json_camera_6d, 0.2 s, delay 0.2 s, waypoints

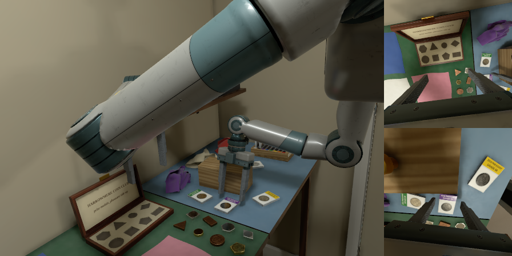R 146 244 1032, -9 99 11, 76 14 -64, 80. L -137 132 871, 8 95 29, 60 -28 75, 128. Base. Camera 589, -8 -95 -30
{"right": {"position": [0.146, 0.244, 1.032], "rotation": [0.648, -0.023, 0.762, 0.756, 0.142, -0.639], "gripper": 0.080}, "left": {"position": [-0.137, 0.132, 0.871], "rotation": [-0.800, -0.117, 0.589, 0.595, -0.282, 0.753], "gripper": 0.128}, "base": [0.000, 0.000, 0.000]}

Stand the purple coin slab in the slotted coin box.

{"right": {"position": [0.147, 0.244, 1.034], "rotation": [0.648, -0.024, 0.761, 0.756, 0.141, -0.639], "gripper": 0.080}, "left": {"position": [-0.137, 0.132, 0.871], "rotation": [-0.800, -0.118, 0.588, 0.595, -0.281, 0.753], "gripper": 0.128}, "base": [0.000, 0.000, 0.000]}
